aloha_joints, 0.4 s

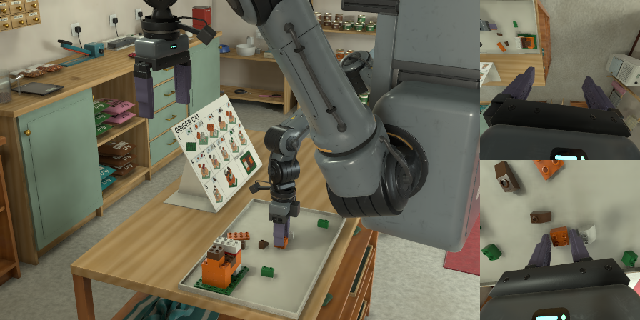R joints 92 39 -124 106 -58 -7 -37, 425 -227 31, 0 0 -100, 20 -98 0, 38. L joints 161 23 -138 96 -81 60 139, 440 230 533, 0 0 -100, 0 100 0, 94. Torso joints 778. Base. Camera -202 997 831, 49 -78 -38, -85 -53 0
[2.815, 0.407, -2.406, 1.680, -1.410, 1.047, 2.429, 1.00, 1.602, 0.685, -2.169, 1.850, -1.005, -0.129, -0.651, 0.41, 0.778, 0.000, 0.000, 0.000]

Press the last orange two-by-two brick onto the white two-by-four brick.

[2.815, 0.407, -2.405, 1.680, -1.410, 1.047, 2.429, 1.00, 1.589, 0.681, -2.172, 1.839, -0.995, -0.134, -0.658, 0.00, 0.778, 0.000, 0.000, 0.000]
